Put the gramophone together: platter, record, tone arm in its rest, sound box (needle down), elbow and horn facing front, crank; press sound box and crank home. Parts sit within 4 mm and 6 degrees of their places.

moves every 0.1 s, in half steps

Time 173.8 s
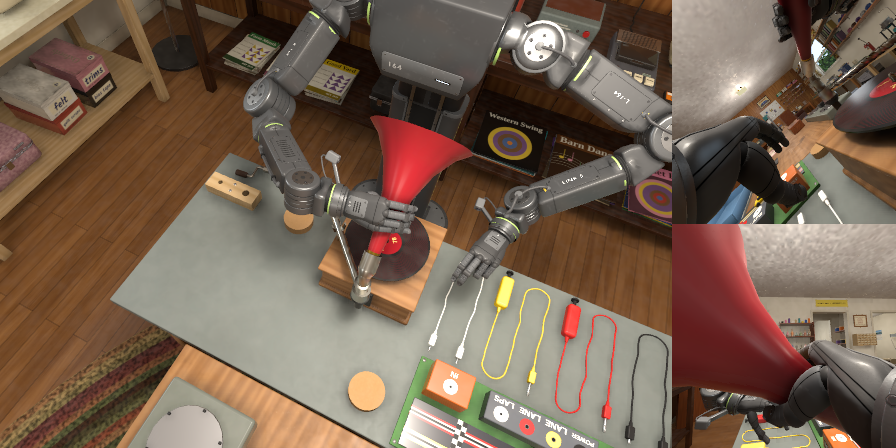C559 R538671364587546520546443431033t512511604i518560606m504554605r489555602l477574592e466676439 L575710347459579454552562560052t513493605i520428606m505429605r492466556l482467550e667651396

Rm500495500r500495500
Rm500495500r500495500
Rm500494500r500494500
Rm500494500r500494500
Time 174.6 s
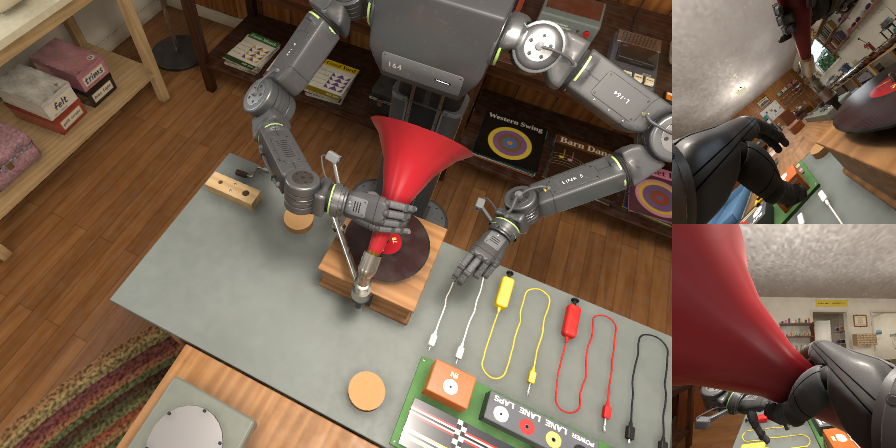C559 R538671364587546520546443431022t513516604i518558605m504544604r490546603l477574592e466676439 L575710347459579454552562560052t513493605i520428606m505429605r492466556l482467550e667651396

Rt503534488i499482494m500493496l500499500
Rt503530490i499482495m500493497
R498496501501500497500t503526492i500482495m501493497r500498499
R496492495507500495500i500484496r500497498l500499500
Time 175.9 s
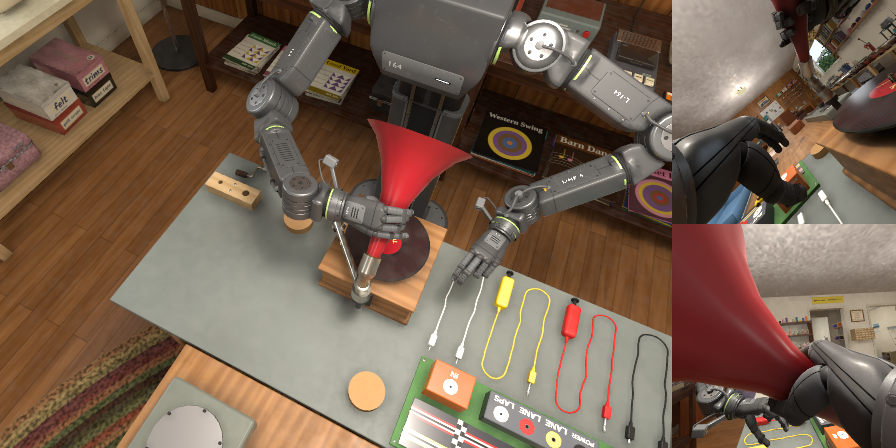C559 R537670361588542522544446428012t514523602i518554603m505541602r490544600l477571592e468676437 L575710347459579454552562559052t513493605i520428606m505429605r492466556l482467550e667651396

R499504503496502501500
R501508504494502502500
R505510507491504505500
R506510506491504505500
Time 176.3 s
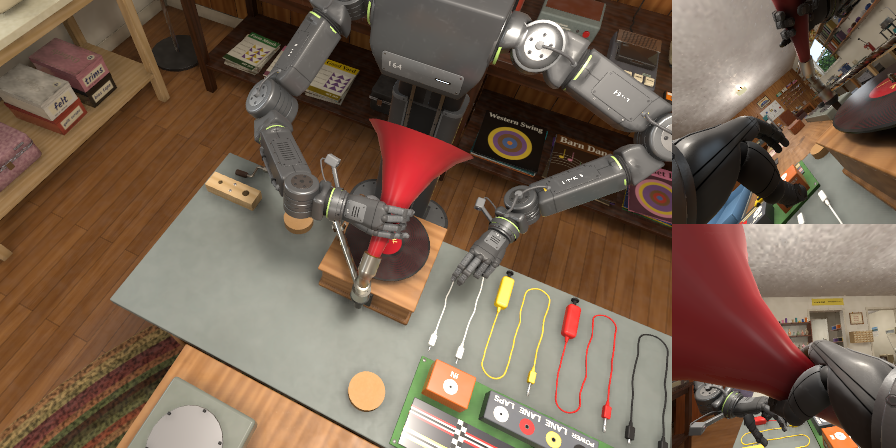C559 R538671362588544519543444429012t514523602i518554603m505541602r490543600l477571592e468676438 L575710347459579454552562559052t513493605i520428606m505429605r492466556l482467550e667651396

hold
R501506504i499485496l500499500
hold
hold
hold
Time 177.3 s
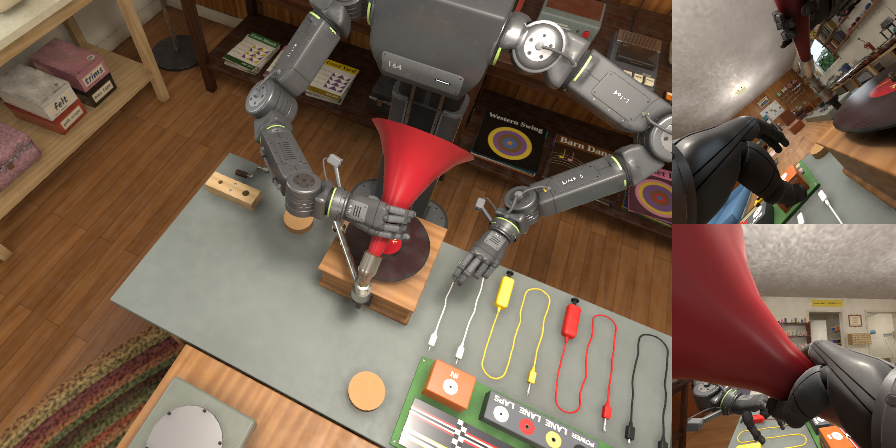C559 R538672362587546517543444430018t514519602i518557603m506543602r490545600l476572592e467677439 L575710347459579454552562560052t513493605i520428606m505429605r492466556l482467550e667651396

Rt500499500i500502500m501503500r500504500l500503500
Rt499491501i500510501m501515502r500511501l500507498
Rt499483502i500516502m501524503r500522502l500511495
Rt499476501i500520502m499527503r499526502l500511495
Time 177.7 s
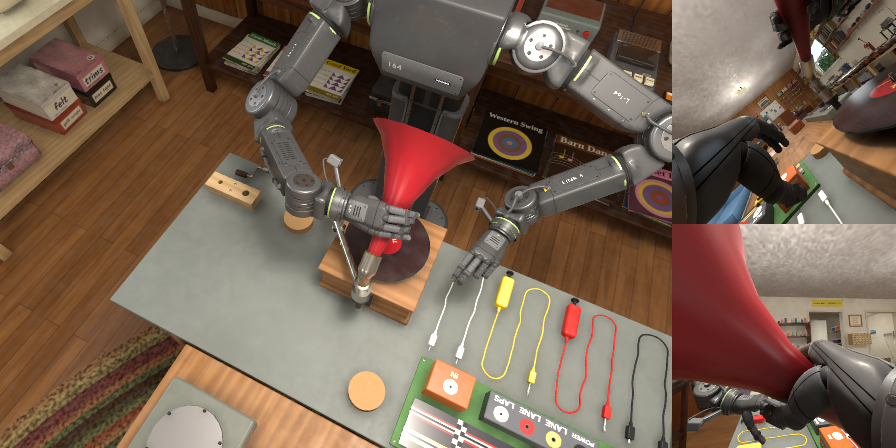C559 R538672362587546517543444430045t513508604i518570605m507560605r490561602l476580590e467677439 L575710347459579454552562560052t513493605i520428606m505429605r492466556l482467550e667651396

Rt499483501i499516501m499521502r500521502l500509495
Rt500493500i499508500m498516500r499516500
Rt500501501i500501500m498509500
hold
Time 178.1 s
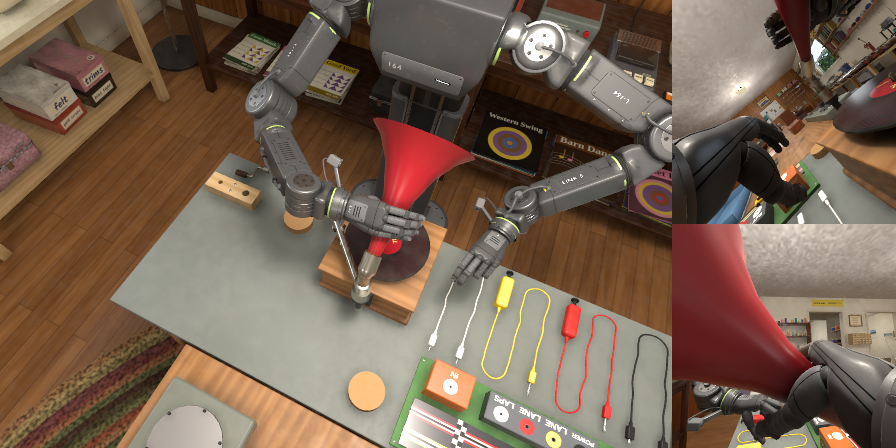C559 R538672362587546517543444430071t513497604i518581606m504580606r489580602l477585587e467677439 L575710347459579454552562560052t513493605i520428606m505429605r492466556l482467550e667651396

Rl500502499
R490494501t500501500l500501500
R474484499l500499500
R456476495l500498501
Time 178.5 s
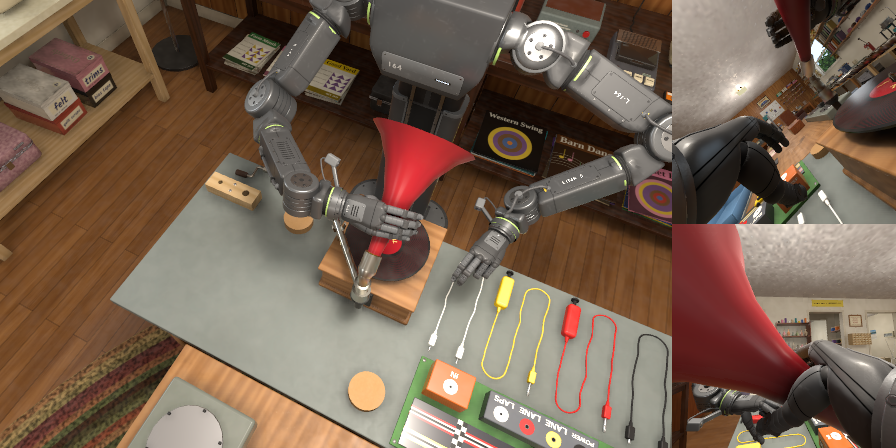C559 R536671361587546517544444430070t513498605i518580606m504580606r489581602l477584587e467676439 L575710347459579454552562560052t513493605i520428606m505429605r492466556l482467550e667651396

R444470492l500497502
R438468493l500496502
R437466491l500498501e482470496
R438466493
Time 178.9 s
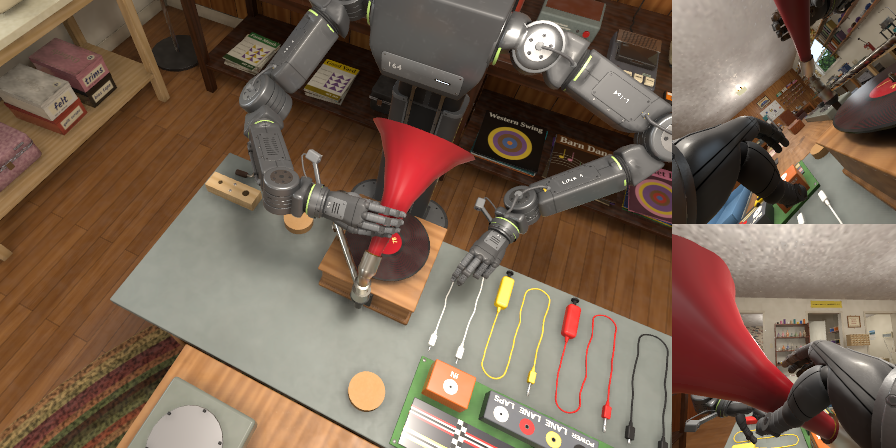C559 R527666360587546517543444430070t513498605i518580606m504580606r489581602l477580590e465673439 L575710347459579454552562560052t513493605i520428606m505429605r492466556l482467550e667651396

R440468492
R451472494
R467482497
hold
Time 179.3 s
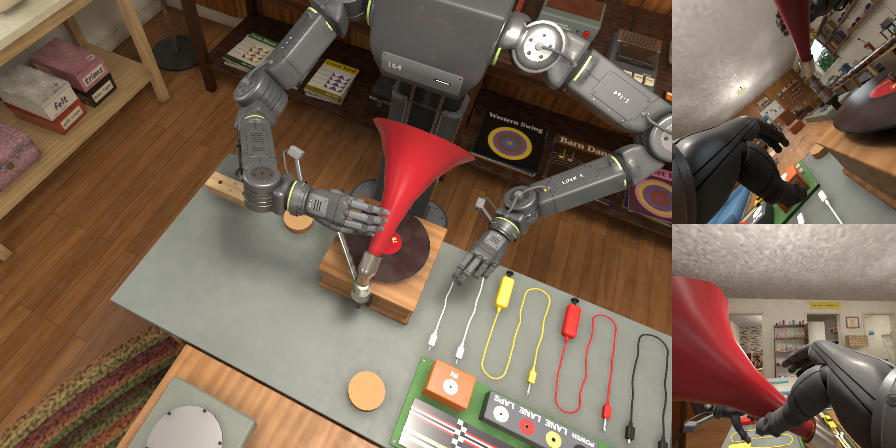C559 R520663358587546517543444430070t513498605i518580606m504580606r489581602l477580590e462669438 L575710347459579454552562560052t513493605i520428606m505429605r492466556l482467550e667651396

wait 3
Ri500501500
Rt500498500i500503500m500502500r500494500l499500500
Rt500495499i501506499m500505500r501471493l501484503
Rt500493499i502507499m501507500r502456474l505460494
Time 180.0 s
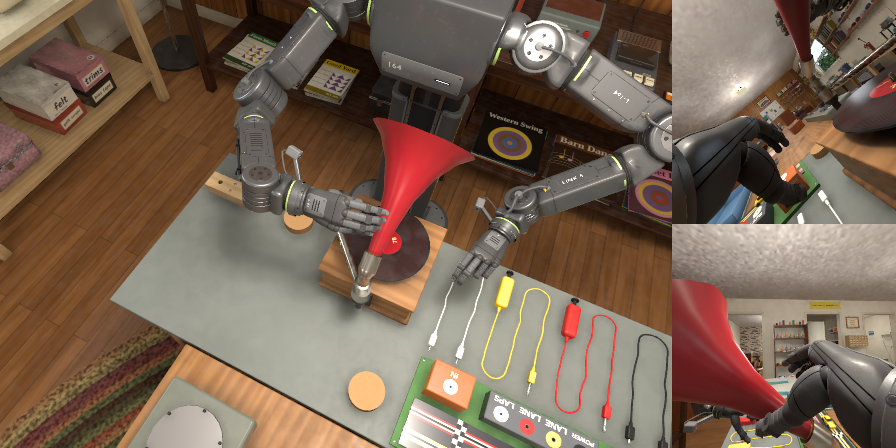C559 R520662358587546517543444430074t513496605i518584606m504582606r489571602l477576591e462669438 L575710347459579454552562560052t513493605i520428606m505429605r492466556l482467550e667651396

Rt500493499i502506499m502507500r502462459l506454471
Rr502482463l503471459
Rr501496478l501492468
Rl499502487
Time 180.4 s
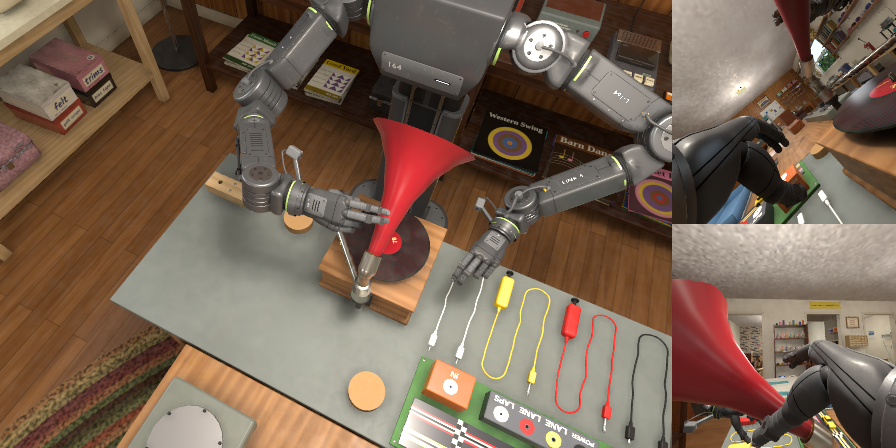C559 R520662358587546517543444430081t513490603i520588605m506589606r492534559l482532556e462669438 L575710347459579454552562560052t513493605i520428606m505429605r492466556l482467550e667651396

Rr500499497l500500496
R499494504l501500498 L499494503e496494495
R499482504r500500499l501500498e500482500 L499482503e496482495
R499464504e502464499 L499464503e496464495
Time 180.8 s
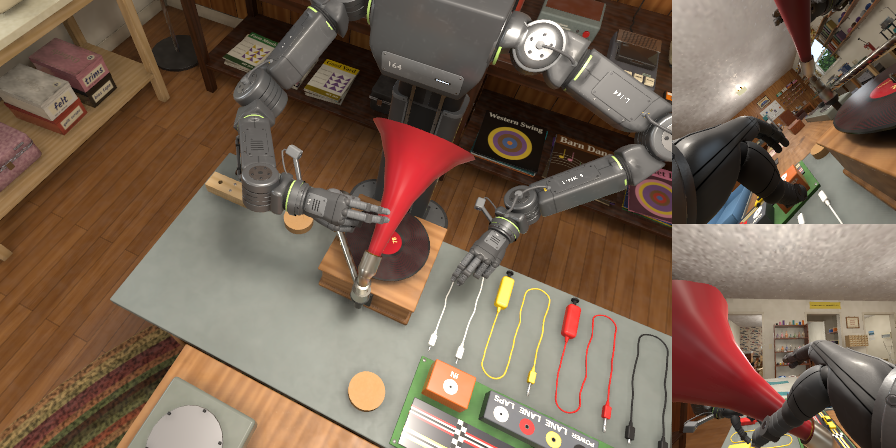C559 R520662358587546517543444430081t513490603i520588605m506589606r492534556l482532552e462668438 L575710347459579454552562560052t513493605i520428606m505429605r492466556l482467550e667650395

R499446504e501448497 L499446504e499448496
R499430504l500500499e501438496 L499430504e500438500
R499428504e501436496 L499428504e502436499
R499432503e501438497 L499432503e500440500
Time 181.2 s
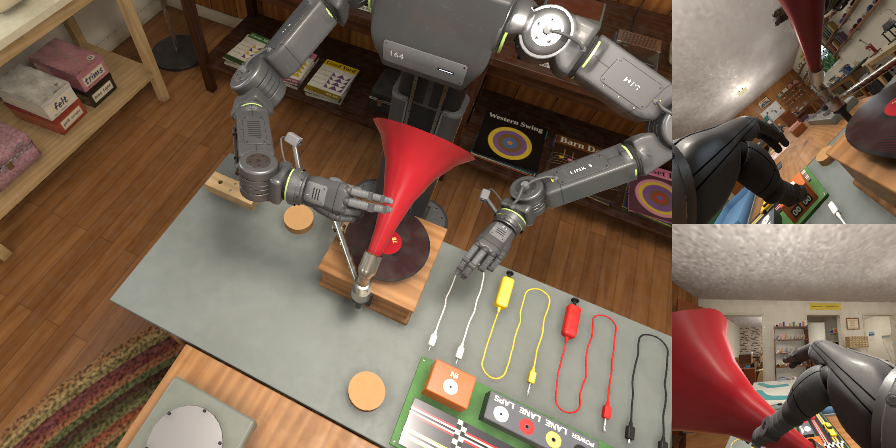C559 R520652358587546517544444430081t513490603i520588605m506589606r492534556l482532551e462660438 L575701347459579454552562559052t513493605i520428606m505429605r492466556l482467550e667641396

R499436503e501440497 L499436503e499442498
R499444503e501444497 L499444503e497446499
R501456502e504450499 L499456503e494454496
Re504466499
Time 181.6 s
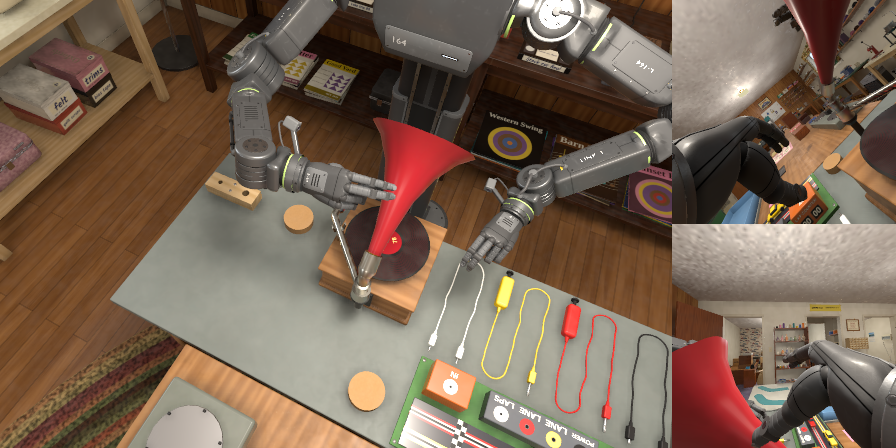C559 R520643358587546517544444430081t513490603i520588605m506589606r492534556l482532550e462651438 L575692347459579454552562559052t513493605i520428606m505429605r492466556l482467550e667632396

hold
hold
hold
hold
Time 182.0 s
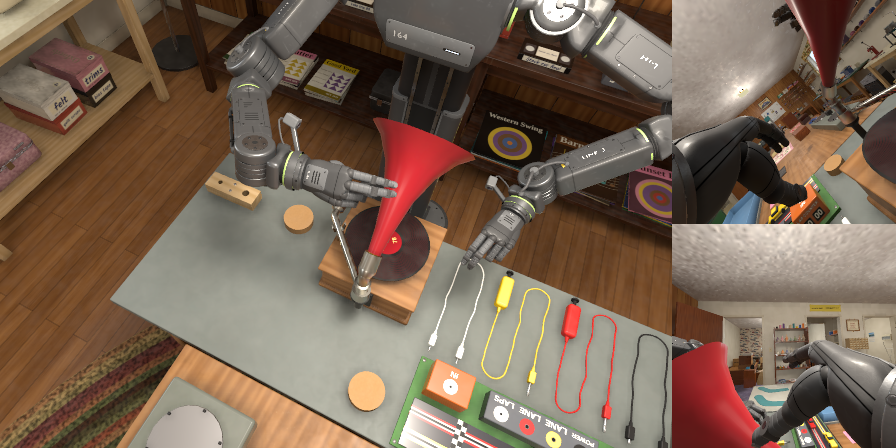C559 R520642358587546517543444430081t513490603i520588605m506589606r492534556l482532550e462649438 L575690347459579454552562560052t513493605i520428606m505429605r492466556l482467550e667630395

R486518520t500509501i500495500m500496499 Lt500496500i500503500m500504500
R473542537500502500500t500514501i500490500m500491499 Li500504500m500505500
R458572553503508508500t500515501i500489500m500489500 Lt500496500m500505500
R448590563506516517500t500512500m500487500 L499498503t500496500i500504500m500505500
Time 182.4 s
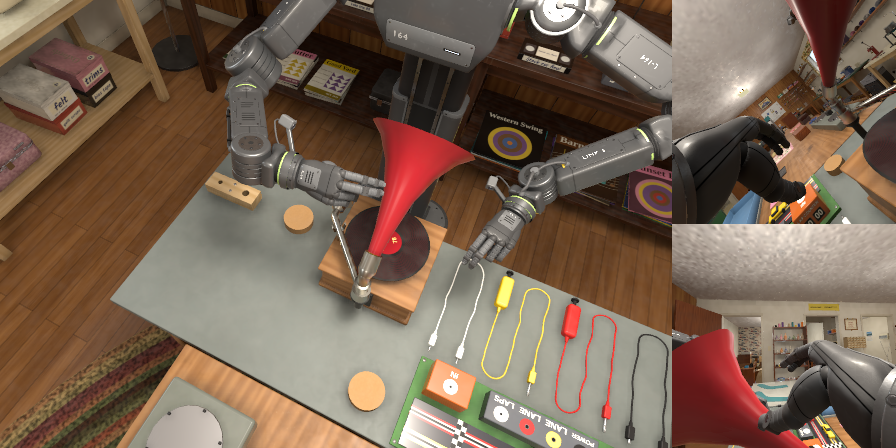C559 R517647362587546516543444429065t513502604i520577606m506581605r492534556l482532550e460652442 L575690347459579454552562560045t513490605i520432606m505433605r492466556l482467550e667630395

R443602567511522524500t500513500i500492499m500487500e448520597 Lt500496500i500505500m500505500
R443608571512526528500t500513500i500488500m500488500e446512604 Lt500496500i500505500m500505500
R443612571515528529500t500507500i500488500m500488500e450504605 Lt500496500i500506500m500505500
R445610571515530531500t500504500i500495500m500495500e455498605 Lt500496500i500506500m500505500
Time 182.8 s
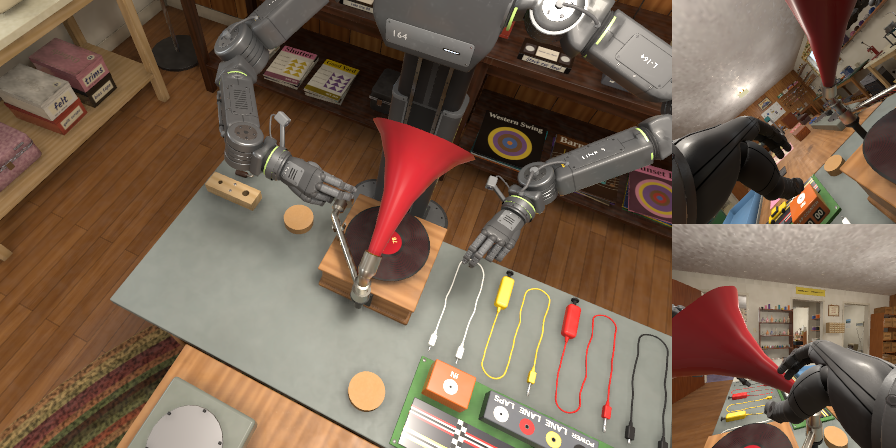C559 R508664371582557508540454421037t513516605i520566605m506566605r492534556l482532550e452655458 L575690347459579454552562559034t513485605i520437606m505439605r492466556l482467550e667630395

R445610571515532531500t500502500i500495500m500495500e460492601 Lt500496500i500507500m500505500
R443608573513532531500t500508498i500496499m500497499r500500499l500501499 Lt500495500i500507500m500505500
R442606576513532531500t499500500i500498500m500498500r499500500l500501500 Lt500495500i500507500m500505500
R441604578514532533500t500508498i500496499m500496499r500500499l500500499 Lt500495499i500507499m500505500
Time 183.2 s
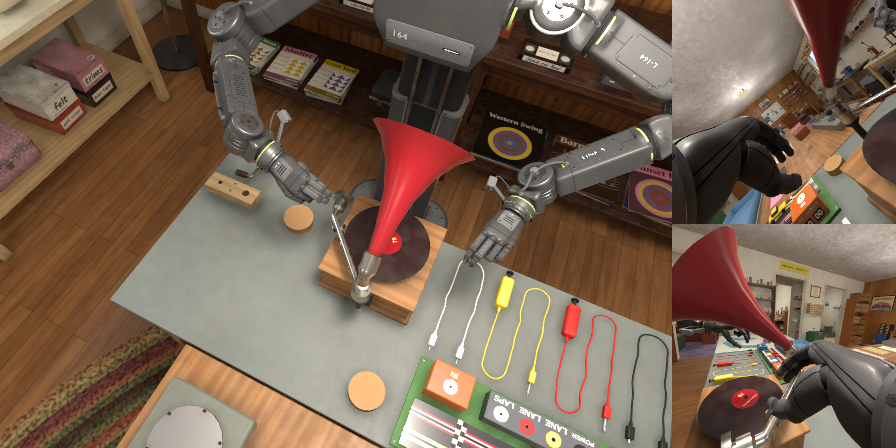C559 R498684383571571499530468410029t513520604i520561605m506561605r491534555l482533550e446654474 L575690347459579454552562559020t513479605i520447606m505446605r492466556l482467550e667630395

R440600581516532533500t502518495i499491498m499490497r500500498l500500498 Lt500495499i500507499m500505500
R440598583515532531500t500503500i500499500m500498500r501500500l501500500 Lt500495500i500506500m500505500
R439594585515534531500t500492502i500503501m500503501r500500501l500500501 Li500504500m500505500
R438592588513534531500t499487503 Lt500497500i500505500m500505500
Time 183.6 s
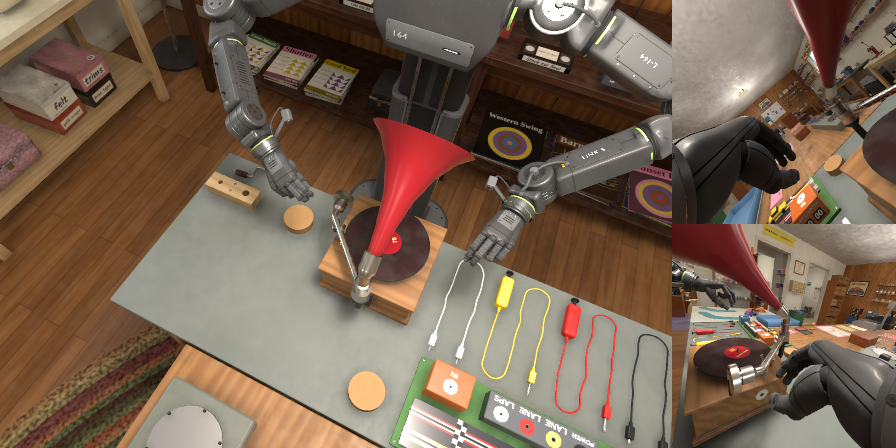C559 R488700395557582493518480404023t513523604i520559605m505558605r492534555l482533550e442649488 L575690347459579454552562559009t513474605i520453605m505452605r492466556l482467550e667630395

R438588592513534531500 Lt500495500i500505500m500505500
R436584595515534531500 Lm500505500
R436578599515534529500 Lt499496500m500504500
R436574601515534529500 Lt499495500
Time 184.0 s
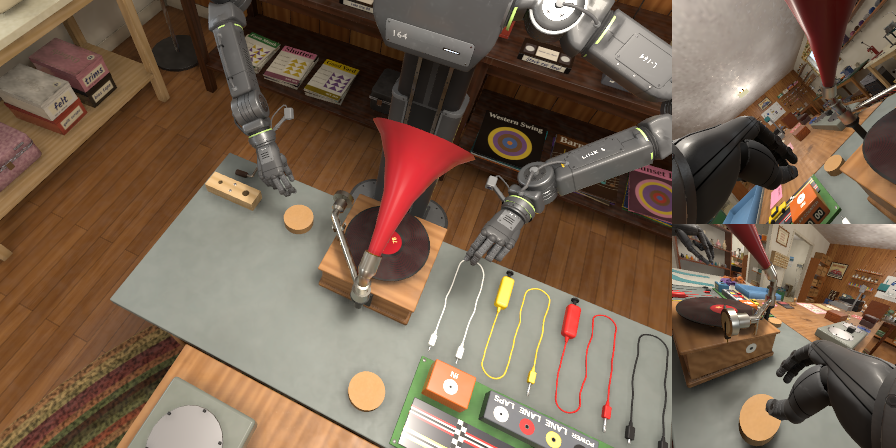C559 R477714410541591491502489401030t513518604i520560605m505560605r492534555l482533550e441642499 L575690347459579454552562559000t513470604i520458606m505457605r492466556l482467550e667630395

R436568606513534529500 Lt500495500
R434564606515534529500 Lt500495500
R433560609515536529500 Lt500498499i499502499m500502499
R433556611514536527500 Lt501489496i498506498m499506497r500500498l500500499
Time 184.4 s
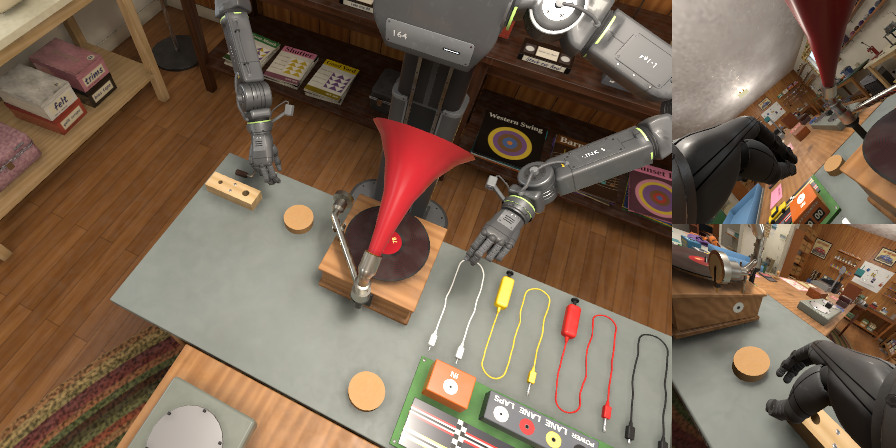C559 R466724426526596492485496401030t513518604i520560605m505560605r492534555l482533550e443640510 L575690347459579454552562559000t512466605i520458605m505458605r492466556l482467550e667630395

R434552613514536527500 Lt503479490i497511495m499511494l500500498
R437550610514536527500 Lt502486494i498507497m499506496r500500497
R447550595512528521500 Lt501497499i499502499m501501499l501500498
R460548574507520514500 Lt501500500i498500500m501500500r500500498l500500498
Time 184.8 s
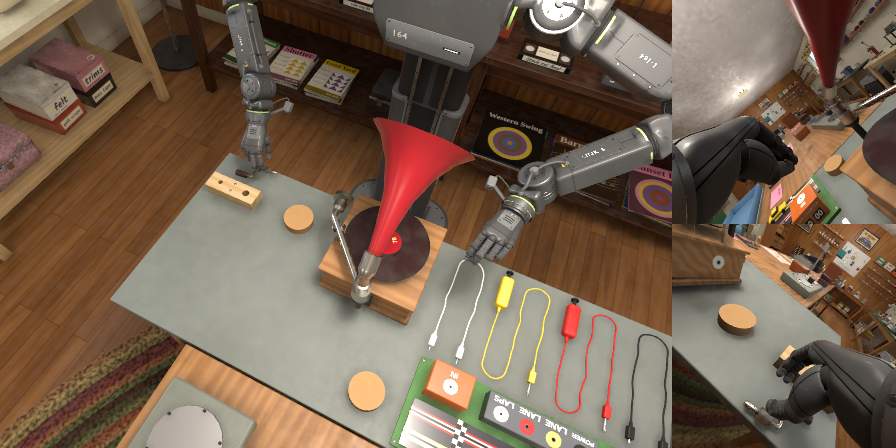C559 R457732442513599495468499405030t513518604i520560605m505560605r492534555l482533550e446638520 L575690347459579454552562559000t513464603i520459605m505459604r492466553l483467548e667630395

R474536547 Lt500499500r500500498l500500498
R487520524502506506500 Lr500500498
R495508510 Lr500499499l500499499
Li500503499
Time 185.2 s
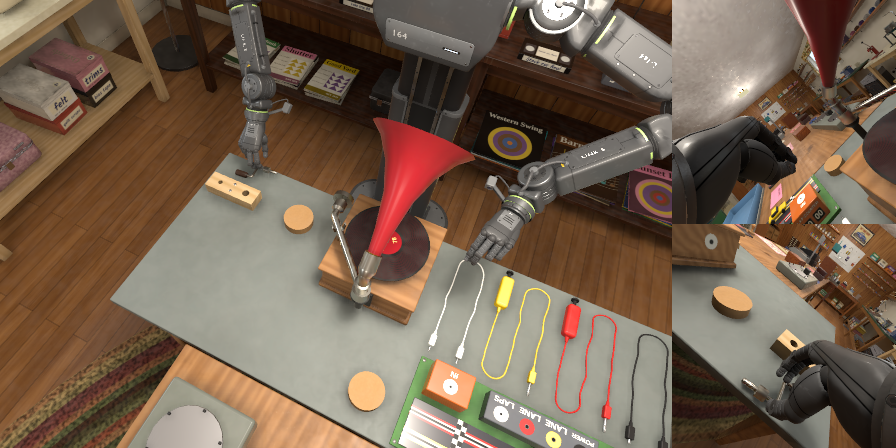C559 R454736446510599496465500406030t513518604i520560605m505560605r492534555l482533550e448640523 L574690347459579454552562559000t513465604i519458606m505459605r492466551l482466546e667630395

hold
hold
R503522501
R506544500 Lt500498499i499502499m500501500
R508558499
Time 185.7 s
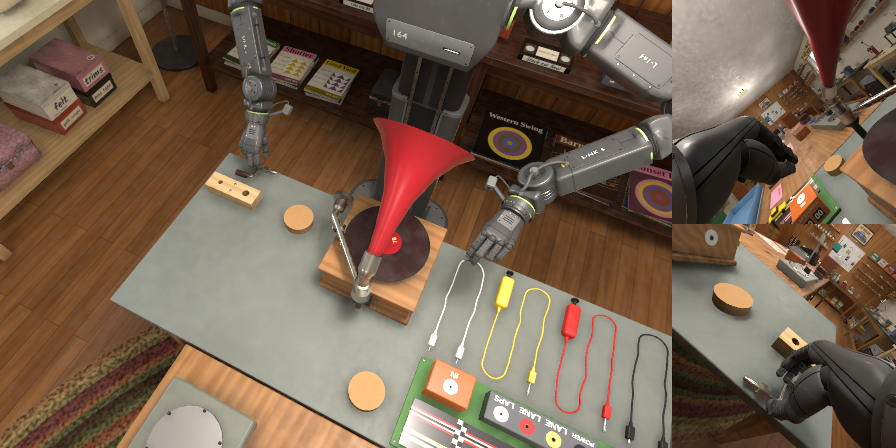C559 R454738446510599496465500406030t513518604i520560605m505560605r492534555l482533550e449643523 L574690347459579454552562559000t513465604i520459605m505459605r492465551l482466546e667630395

R508554497
R506538498
hold
hold
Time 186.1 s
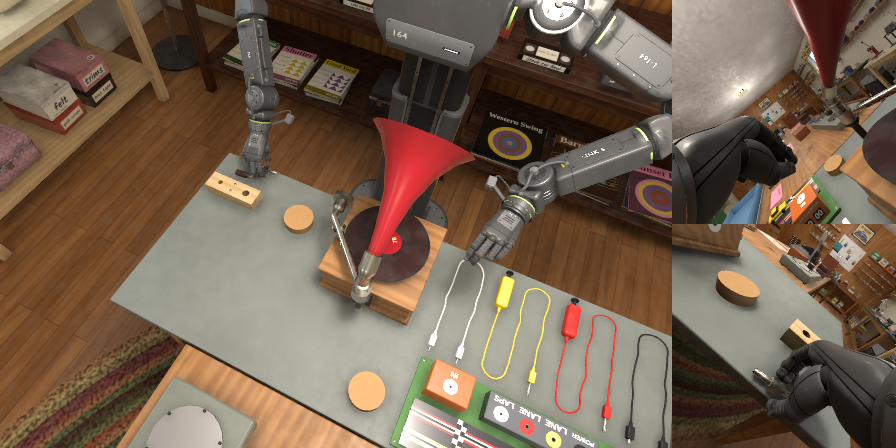C559 R455745446510599496465499406029t513518604i520560605m505559604r492534555l482533550e452649522 L575690347459579454552562559000t513465604i520458605m505459605r492465551l482466546e667630395

Rm500502502
hold
Rm500503502
Rt500503500i500498500m500501502
Rt500505500i500496500m500498501
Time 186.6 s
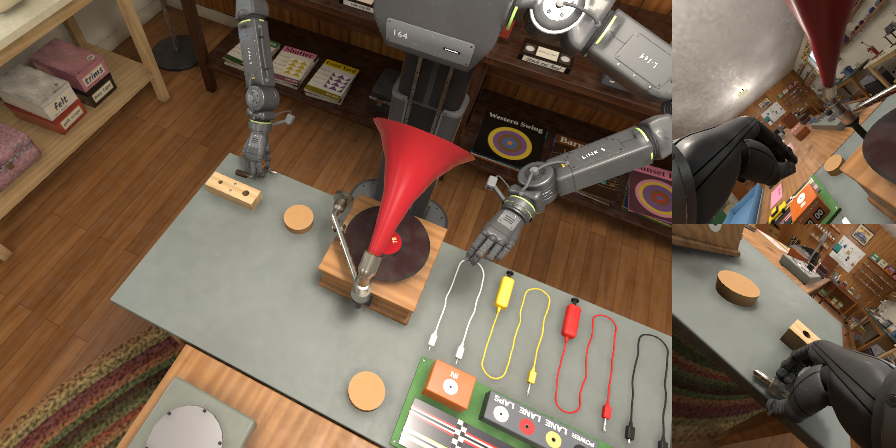C559 R455745446509599495465499406027t513519604i520559605m505559604r492534555l482533550e453650522 L575690347459579454552562559000t513465604i520458605m505459605r492465551l482466546e667630395

Rt500505500i500496500
Rt500504500i500496500m500497501
Rt500504500i500496500
Rt500504500i500496500
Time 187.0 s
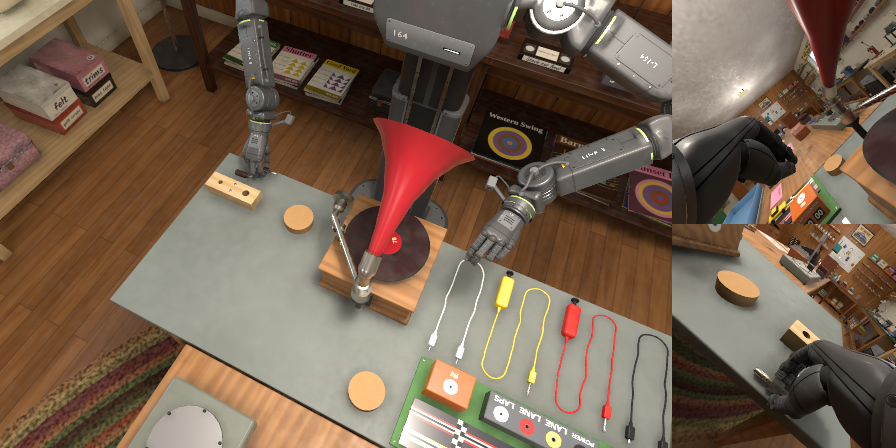C559 R455745445509599495465499406019t513524605i520554605m505557604r492534555l482533550e453650522 L575690347459579454552562560000t513465604i520458605m505459605r492465551l482466546e667630395

Rt500502500i500495500m500497501
Rt500499500i500495500
R502504506501500497500i501500500 Lm500501499
Ri500501500m500497501
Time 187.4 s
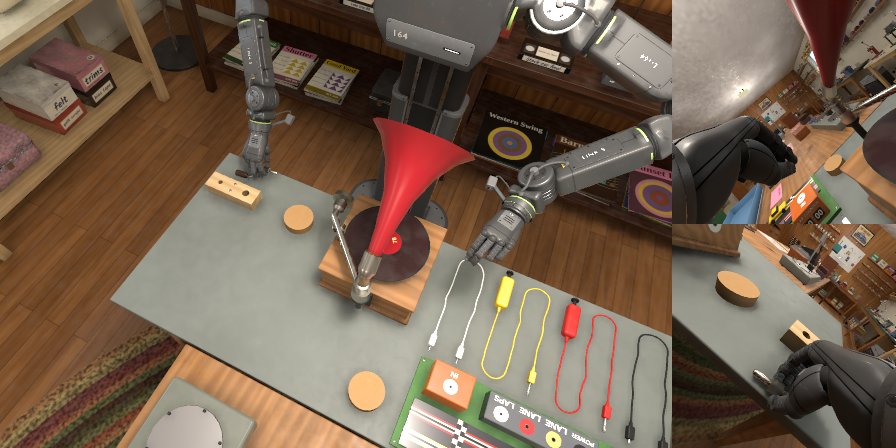C559 R455745445509599495465499406019t513523605i520552606m505556604r492534555l482533550e452649522 L575690347459579454552562560000t513465604i520458605m505459605r492465551l482466546e667630395

Rm500497501
Rm500497501
Rm500496501
R502506506
Rm500496501
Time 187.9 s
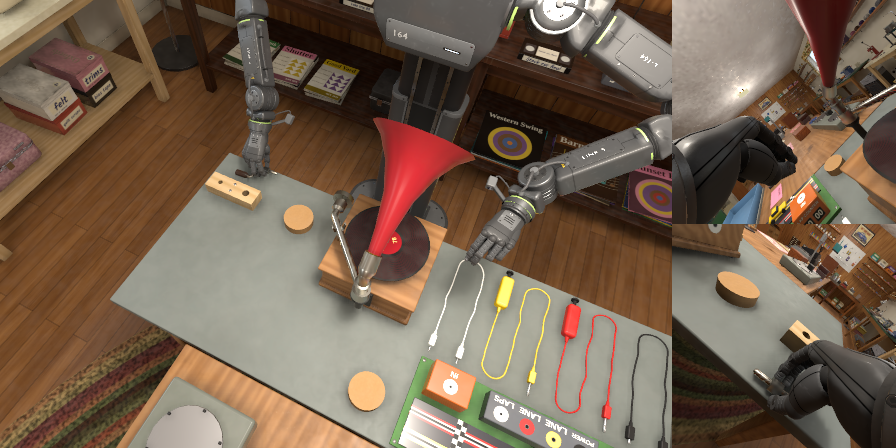C559 R455745445509599495465499406018t513523605i520553606m505553605r492534555l482533550e452649522 L575690347459579454552562560000t513465604i520458605m505459605r492465551l482466546e667630395

Rm500496501
Rm500496501
Rm500496501
Rm500495500
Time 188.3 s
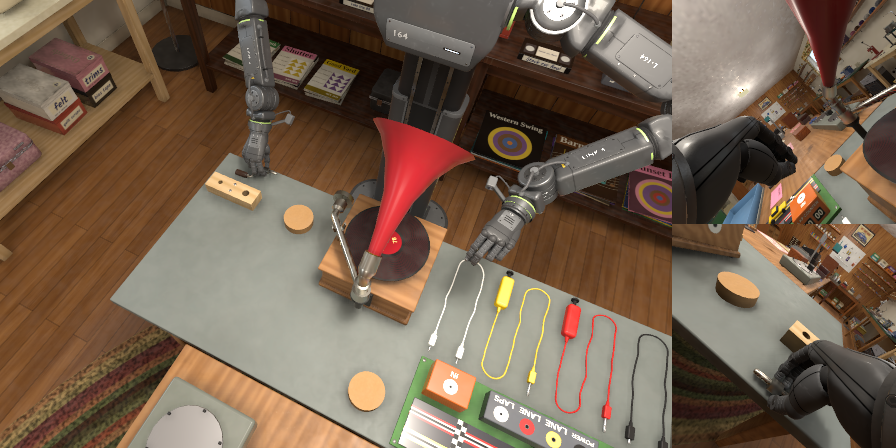C559 R455745445509599495465499406016t513523605i520553606m505550605r492534555l482533550e452649522 L575690347459579454552562560000t513465604i520458605m505459605r492465551l482466546e667630395

hold
Rm500496501
Rm500496501
hold
Rm500496501
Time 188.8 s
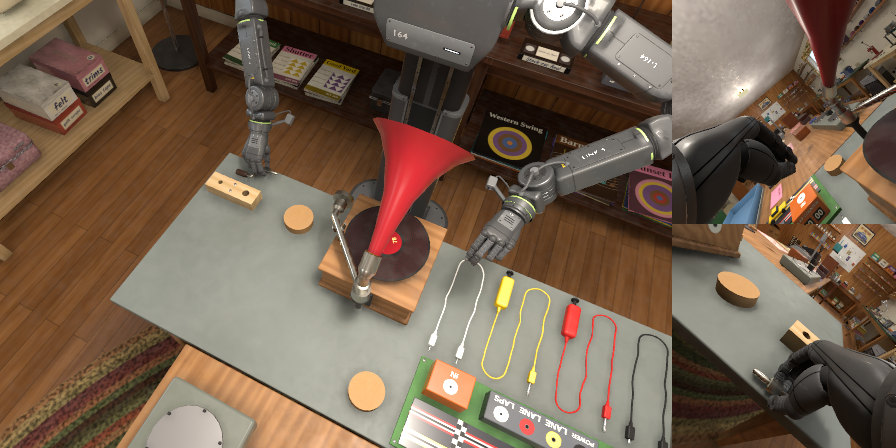C559 R455745445510599496465499406014t513522605i520553606m505545605r492534555l482533550e452649522 L575690347459579454552562560000t513465604i520458605m505459605r492465551l482466546e667630395

Rt500509498i500496499m500499499
Rt501516496i499493498m500497498r500500498l501500498
R502504506t502521493i499491497m499494496
R502490506t501518494r500500497
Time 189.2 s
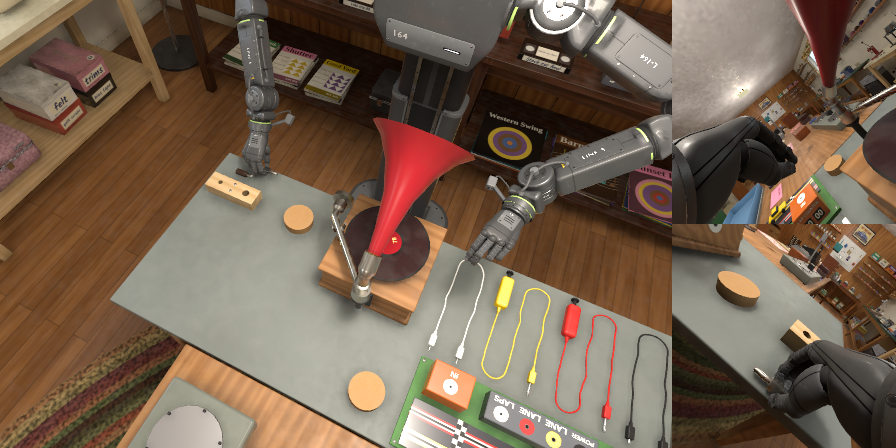C559 R455745445510599496465499406011t513525604i520551605m505545604r492534554l482533549e452649522 L575690347459579454552562559000t513465604i520458605m505459605r492465551l482466546e667630395

R499474504i499491497m499492497l501500498
R499460503r500500498
R501456502i498491497r500500498l500500498
R503466501
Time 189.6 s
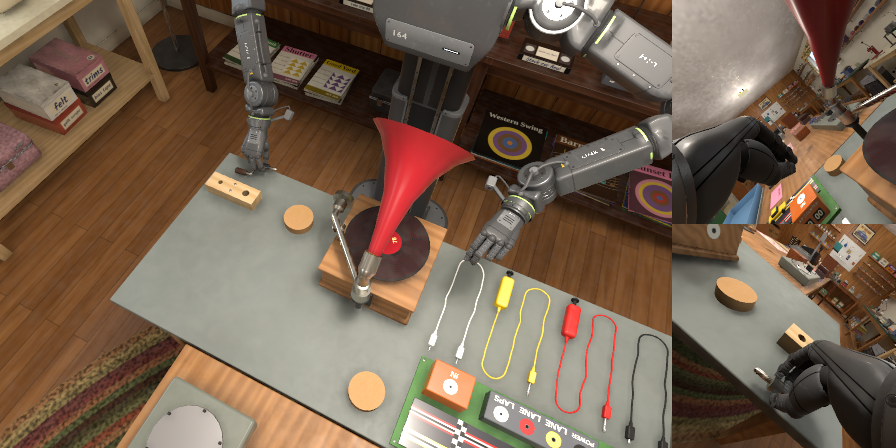C559 R455741446510599496465500406010t512526604i520551605m504546605r492534552l483533547e450645523 L574690347459579454552562559000t513465604i520458605m505459605r492465551l482466546e667630395

R503478501r500500498l500500498
hold
Rr500500498l500501498
hold
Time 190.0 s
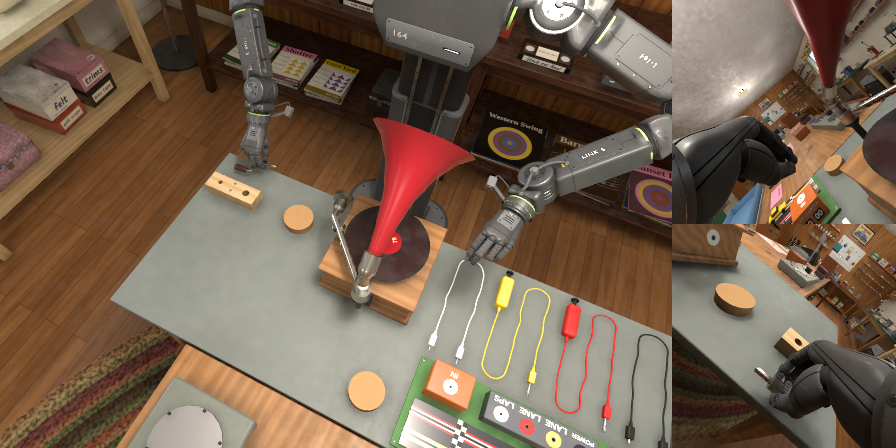C559 R455738446510599496465500406010t512526604i519551605m504546605r492533549l482533544e449643523 L574690347459579454552562559000t513465604i520458605m505459605r492465551l482466546e667630395

hold
R509478488r500501499l500501499 L500498487509498501500
R518458472 L498498471518498502500
R529442449495494493500 L496502453529496504500
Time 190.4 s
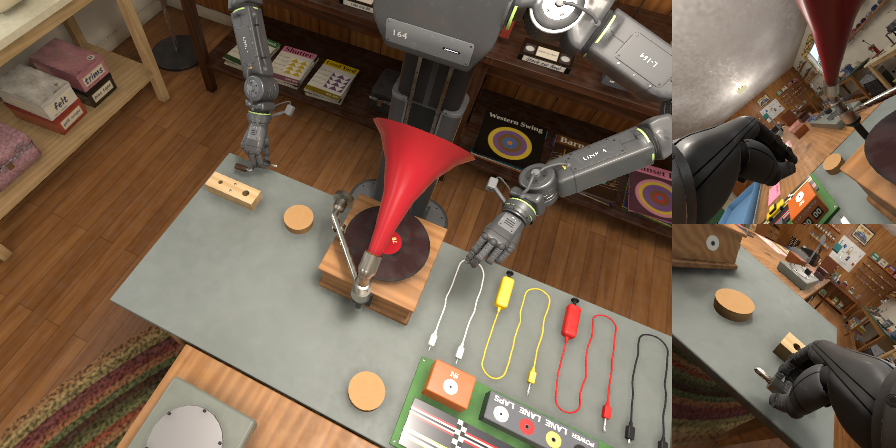C559 R456735444510599496465500406010t512526604i519551605m504546605r492534548l482535543e449642522 L574690345459581458551559563000t513465604i520458605m505459605r492465551l482466546e667630395

R539440431491488486500 L494512443539492507500
R542448417486482478500m500491495r500501499 L494522443545490512500
R546456409484476472500 L496530446546486515500
R546462398484472467500 L500536458545484518500
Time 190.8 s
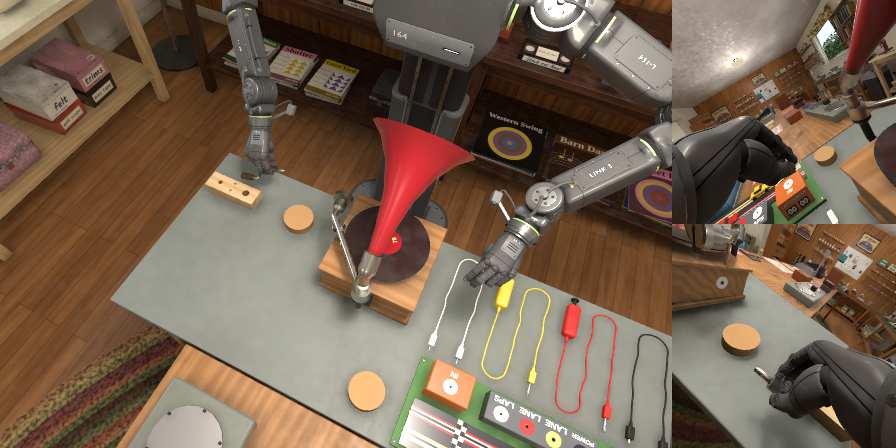C559 R463727431522597491474497404010t512526604i519551605m505545605r492535547l482535543e446641517 L573694337456586475544545578000t513465604i520458605m505459605r492465551l482466546e664631392

R548466390488470466500 L501540468545484518500
R545472378496472470500 L505546479543482521500
R547478371506474475500 L506550487543482521500
R547486371520480484500e490534365 L507554495542482523500
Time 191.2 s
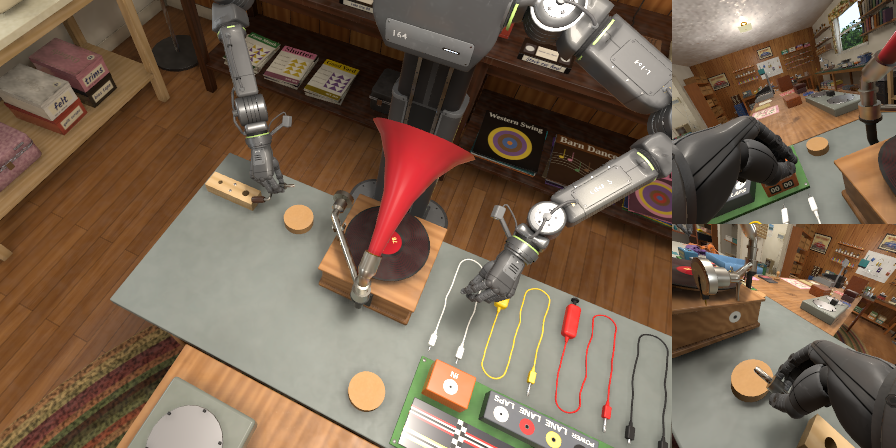C559 R471723412538592495488499401010t512526604i519551605m505545605r492535547l482535543e442644502 L573701333448585491532529590000t513465604i520458605m505459605r492465551l482466546e661634389

R547494377531488493500e503540361 L508556504542482523500
R544502393539496503500 L508558510540482524500
R536508411544504510500 L506560517540482524500t500498499
R532512429545508514500 L502560525539482526500m499500500
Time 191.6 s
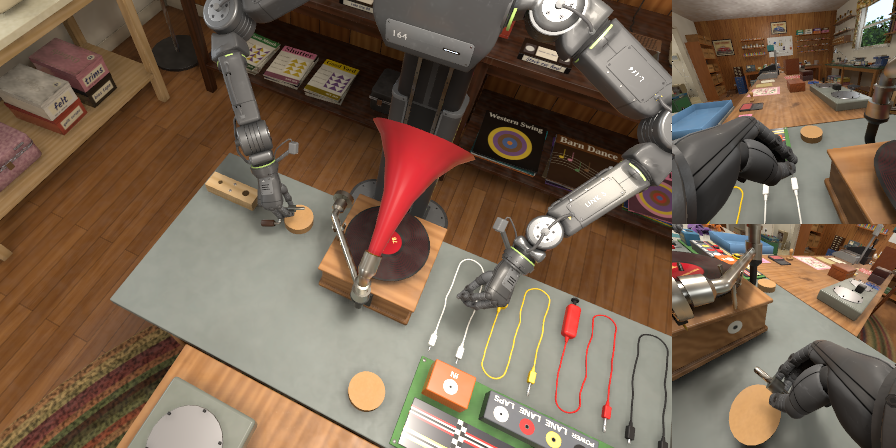C559 R478724396538591515490520403010t512526604i519551605m505545605r492535547l482535543e443650482 L574710335437578503520512597000t513465604i520458605m505459605r492465551l482466546e659639390

R528514441546512515500 L499560528539482526500
R527516450544514516500 L495560534540482528500
R527518456542516517500 L490560538540480528500
R528520460542518517500 L483560542538480529500m501501499
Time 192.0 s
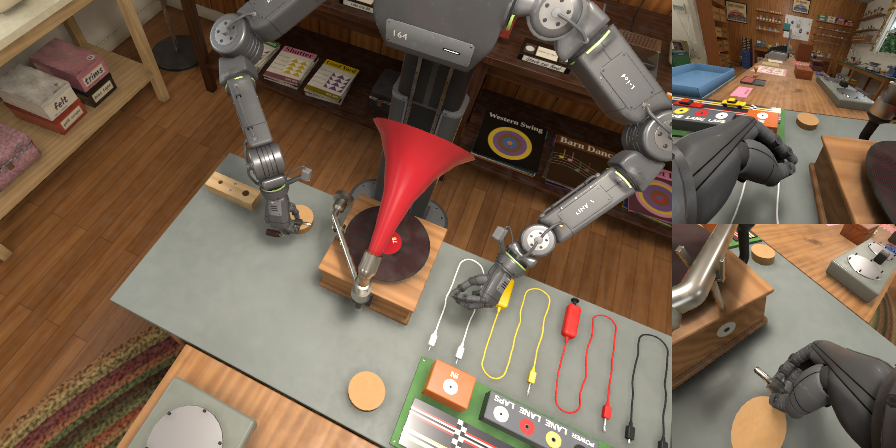C559 R482727389533588534481542411010t512526604i519551605m505545605r492535547l482535543e449654465 L572719340426566512510493599000t513465603i520459605m504459605r492465551l482466546e658647393

R531522463540518517500 L476558545535482528500
R533522469535516515500 L469550543532484525500
R535520473526512512500 L465540538527488522500
R526514484516506509500 L471524527518492515500
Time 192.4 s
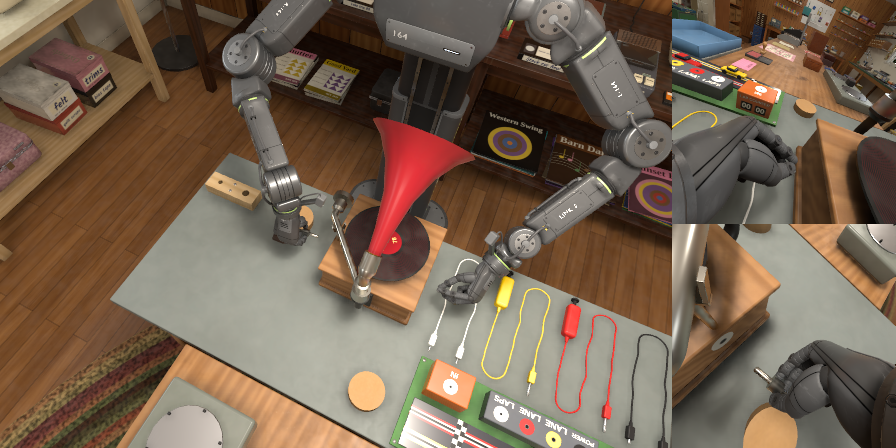C559 R487731384530583547470555422010t512526604i519551605m505545605r492535547l482535543e457656451 L567727346416552516504477597000t513465604i520459605m505459604r492465551l482466546e656657398

hold
hold
hold
hold
hold
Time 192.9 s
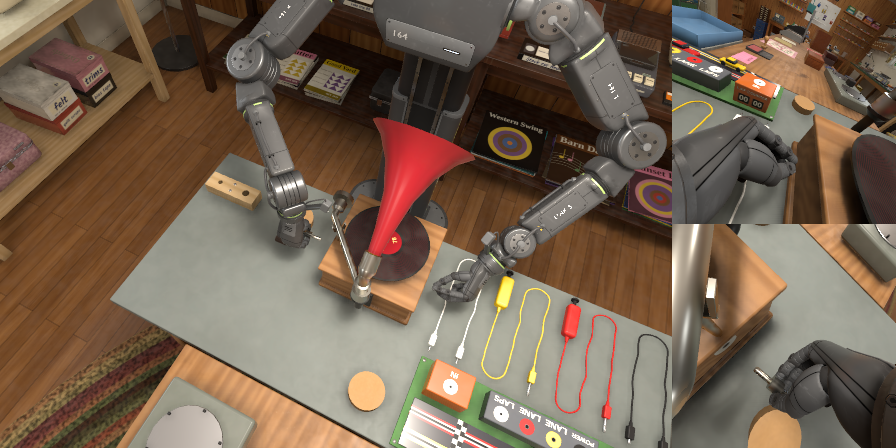C559 R488731384529582549469556423010t512526604i519551605m505545605r492535547l482535543e459657448 L566728347415550516504475597000t513465604i520459605m505459604r492465551l482466546e654659399

R516500496500504500500
R531500493500506500500
R540500488
R540498488500504500500
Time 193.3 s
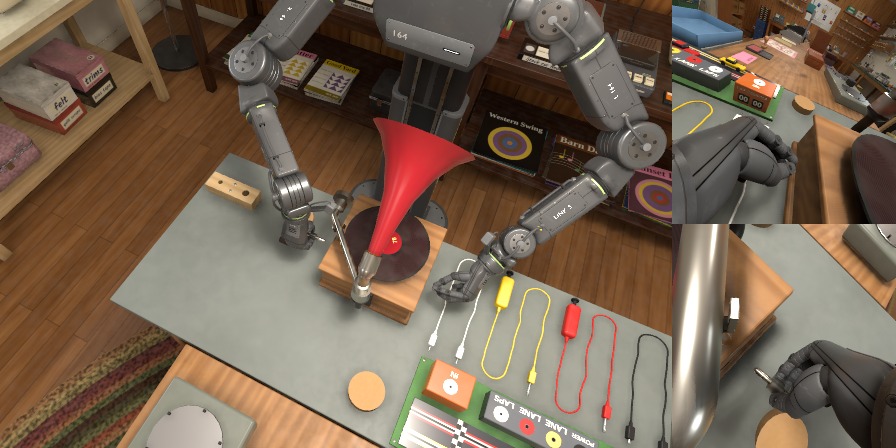C559 R491731382530582549467557424010t512526604i519551605m505545605r492535547l482535543e461658447 L566728347415550516504475597000t513465604i520459605m505459604r492465551l482466546e654659399

R536498487
R530498489
R526498491
R523498492
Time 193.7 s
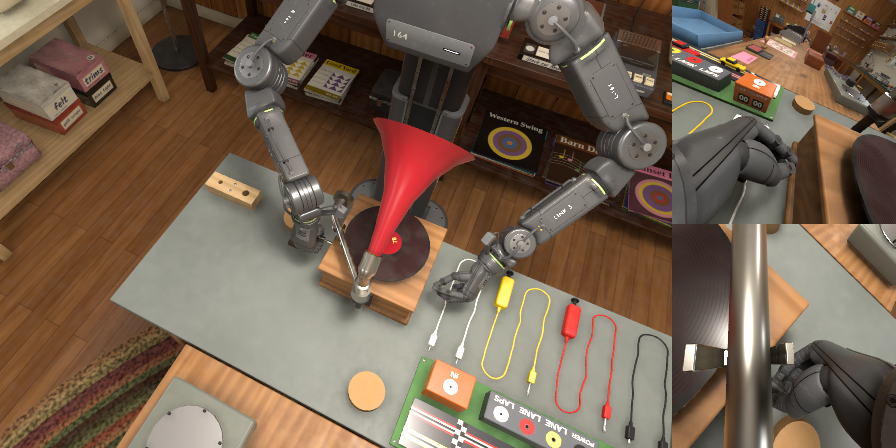C559 R497731380530582548467557425010t512526604i519551605m505545605r492535547l482535543e464658444 L566728347415550516504475597000t513465604i520459605m505459604r492465551l482466546e654659399

R521498493t503516495r499501499
R521498493
hold
R508500497
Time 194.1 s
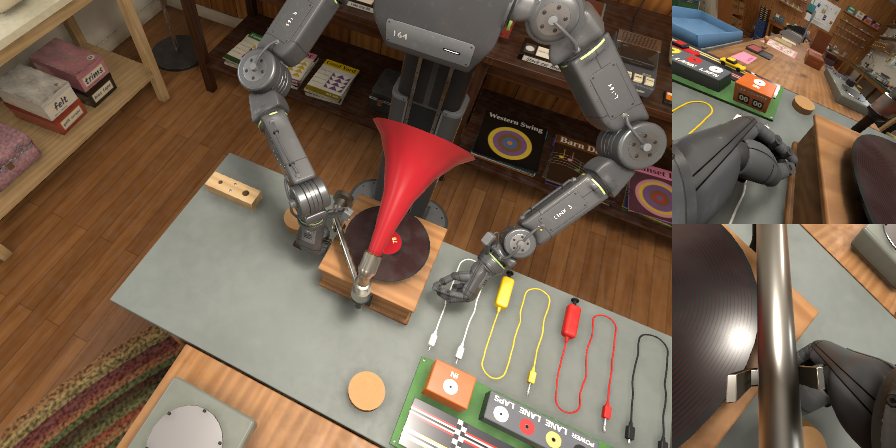C559 R500731379530582548467557425010t513526604i519551605m505545605r491536547l482535543e466659442 L566728347415550516504475597000t513465604i520459605m505459604r492465551l482466546e654659399

hold
hold
hold
R503498501499504496500t502520493i499489496m499489494 L490502508
